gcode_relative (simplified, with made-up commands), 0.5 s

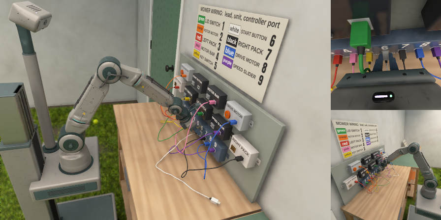R 695 -45 908, 65 0 -76, 1 -100 1, 17. Base. Camera 196 -908 1562, 29 83 -48, 95 -29 7

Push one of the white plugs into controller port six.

G91 G1 X-0.4 Y0.2 Z1.0 A0.0 B0.0 C0.0 S29.9
